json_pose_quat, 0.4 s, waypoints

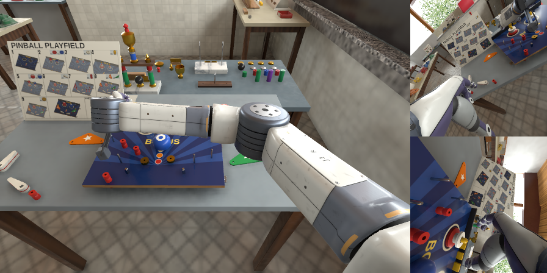R 686 87 933, 57 -54 -62, 67 74 -1, 75, tips 15 3 125, 23 92 126, 6 92 125, -10 40 66, -21 39 59. L 377 443 1006, 0 0 -100, -99 10 0, 72, tips 15 13 123, 15 -106 124, 6 -43 75, -10 -40 66, -22 -39 59. Base. Head -13 44. Camera 130 -17 1335, 70 -16 -70, -22 -98 0
{"right": {"position": [0.686, 0.087, 0.933], "rotation": [0.404, 0.323, 0.840, -0.163], "gripper": 0.075, "thumb": [0.015, 0.003, 0.125], "index": [0.023, 0.092, 0.126], "middle": [0.006, 0.092, 0.125], "ring": [-0.010, 0.040, 0.066], "little": [-0.021, 0.039, 0.059]}, "left": {"position": [0.377, 0.443, 1.006], "rotation": [0.001, 0.670, -0.742, 0.000], "gripper": 0.072, "thumb": [0.015, 0.013, 0.123], "index": [0.015, -0.106, 0.124], "middle": [0.006, -0.043, 0.075], "ring": [-0.010, -0.040, 0.066], "little": [-0.022, -0.039, 0.059]}, "base": [0.000, 0.000, 0.000], "head": [-0.221, 0.769]}

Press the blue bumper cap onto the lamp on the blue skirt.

{"right": {"position": [0.658, 0.052, 0.953], "rotation": [0.208, 0.354, 0.908, -0.084], "gripper": 0.058, "thumb": [0.015, 0.016, 0.124], "index": [0.023, 0.085, 0.126], "middle": [0.006, 0.083, 0.124], "ring": [-0.010, 0.040, 0.064], "little": [-0.021, 0.039, 0.057]}, "left": {"position": [0.377, 0.442, 1.006], "little": [-0.021, -0.039, 0.060]}}
